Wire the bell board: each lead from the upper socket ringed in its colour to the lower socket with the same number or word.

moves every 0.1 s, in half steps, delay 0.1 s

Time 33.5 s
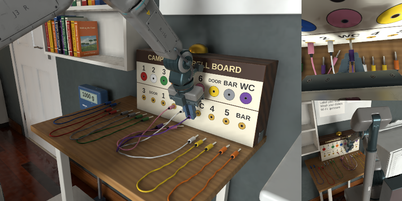C519 R538585449528591531575500433012e468482382

R518500521
R523500524
R522500526
R527498529
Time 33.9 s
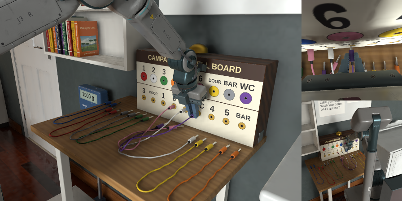C519 R540586452527591530575500433012e470486384

R521500523
hold
R507500507503500495500
R500500500
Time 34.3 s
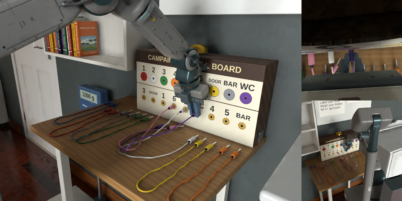C519 R542585454526592530575500433012e470489386

R499500497
hold
hold
R500500500500500500512
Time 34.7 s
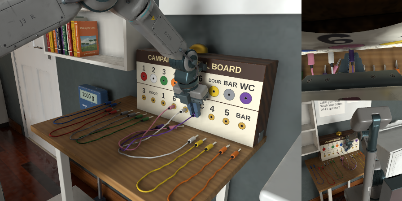C519 R542586454528591531575500433012e470487385

hold
hold
hold
R498496499
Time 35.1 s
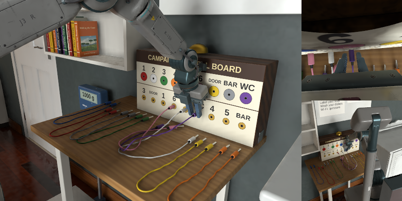C519 R542586454528591531575500433024e470487385

R494482494
R485466490
R464460489500508500500
R447460494500518500500
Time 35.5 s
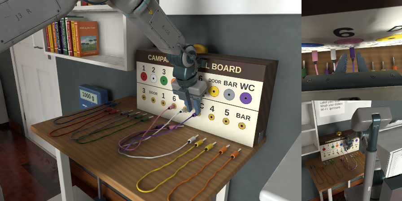C519 R540581452528591531574500433024e468484384

R441476503500526500500
R447492504498534499500
R455500507498538499500
R457498508501538498500
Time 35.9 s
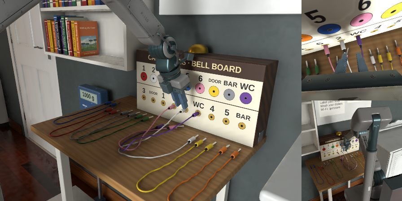C519 R527577452536591523555500416024e452472393

R455498507501536498500
R454500506498536499500
R455502507498530499500
R462502507498522499500
